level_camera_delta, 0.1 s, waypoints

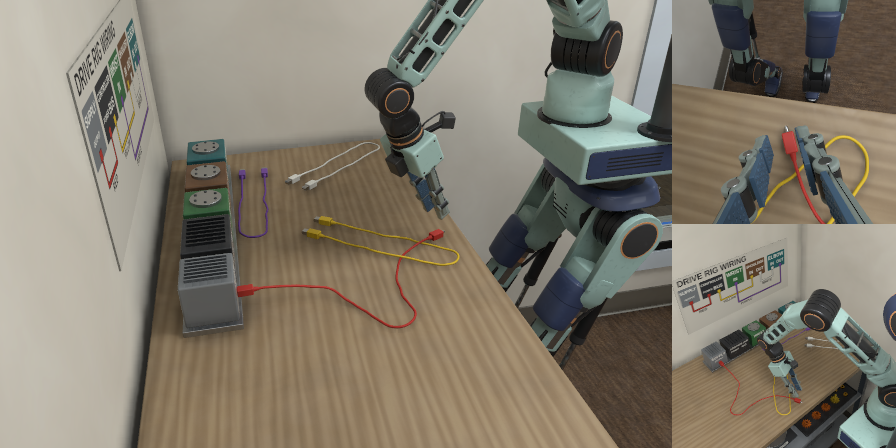R 176 569 1029, 35 91 24, 56 0 -83, 28. Base. Camera 649, -2 51 86, 100 3 0

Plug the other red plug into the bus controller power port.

R502541500500500500500 B500500500
